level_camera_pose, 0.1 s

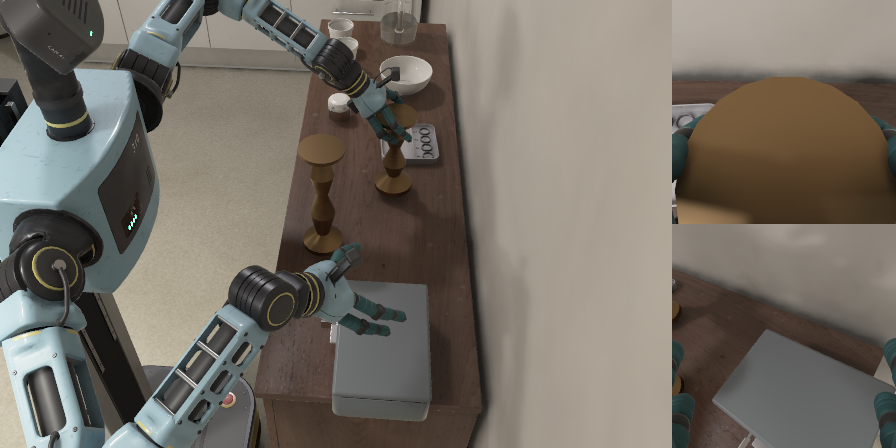R 51 762 598, 64 57 52, 49 22 -84, 112, tips 19 -66 131, 19 66 131, -19 66 131, -19 -66 131. L 144 860 1131, 68 73 -4, -6 0 -100, 76, tips 19 49 132, 19 -43 131, -19 -27 131, -19 30 131. Camera 1052, 0 72 69, 100 0 0
R513691400564557552549522416112t500500500i500500500m500500500r500500500 L536715533568573496494500400076t500500500i500500500m500500500r500500500

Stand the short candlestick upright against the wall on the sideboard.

R513691399564557552549522416112 L551715528568573495493500400061t500472499i500545489m500544475r500454476
